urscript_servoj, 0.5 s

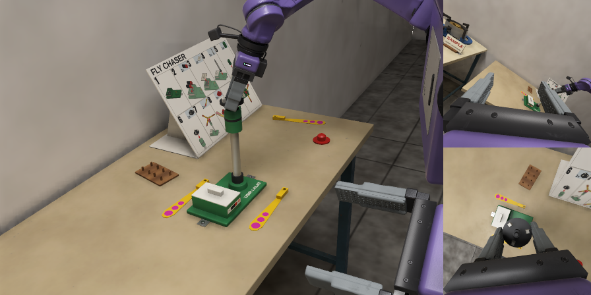R joints 118 31 70 103 71 78 34, 545 -59 258, 37 11 -92, 27 -96 0, 56. L joints 158 19 -93 137 143 -148 106, 251 484 349, 97 -22 -7, -17 -89 43, 94. Torso joints 730. Base. Camera 220 872 670, 32 -82 -48, -94 -32 -8
servoj([2.0520, 0.5434, 1.2133, 1.8003, 1.2404, 1.3614, 0.5871]) # right
rq_move(102) # right
servoj([2.7645, 0.3233, -1.6150, 2.3982, 2.4985, -2.5827, 1.8479]) # left
rq_move(0) # left
set_torso([0.730])
set_base([0.000, 0.000, 0.0000])

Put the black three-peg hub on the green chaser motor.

servoj([2.0319, 0.5404, 1.2036, 1.8002, 1.2259, 1.3414, 0.6026]) # right
rq_move(129) # right
servoj([2.7611, 0.3209, -1.6098, 2.3988, 2.5008, -2.5789, 1.8472]) # left
set_base([0.000, 0.000, -0.0001])
